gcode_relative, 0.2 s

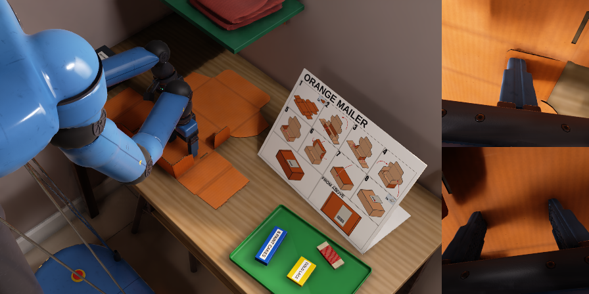R 480 20 15, 1 0 -100, -6 100 0, 80. L 557 127 24, 10 -24 -97, -5 97 -24, 0. Base. Camera -182 -870 1381, 42 46 -78, 74 -68 0

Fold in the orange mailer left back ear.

T1 G91 G1 X0.0 Y0.0 Z0.0 A0.0 B0.0 C0.0 S79.9
T2 G91 G1 X0.0 Y0.1 Z-0.9 A0.0 B0.0 C0.0 S0.2
